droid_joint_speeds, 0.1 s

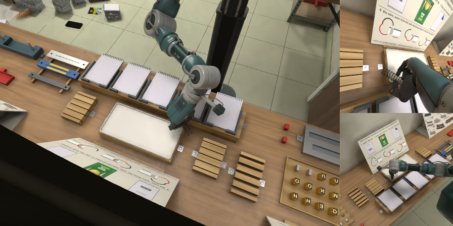R joints 43 11 -53 83 12 -100 82, 576 -9 90, -14 10 -99, 79 -59 -17, 7, tips 17 31 106, 18 62 108, 7 44 69, -10 41 61, -22 40 55. Torso joints 787. Base. Camera 935 83 817, -46 -18 -87, -38 93 1

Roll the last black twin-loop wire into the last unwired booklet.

[-0.02, 0.40, -0.20, 0.53, 0.48, 0.52, -1.09, 0.94, 0.000, 0.000, 0.000, 0.000, 0.000, 0.000, 0.000, 0.000, 0.000, 0.000, 0.000, 0.000, 0.000, 0.000, 0.000, -0.004, 0.000, 0.000, 0.00]
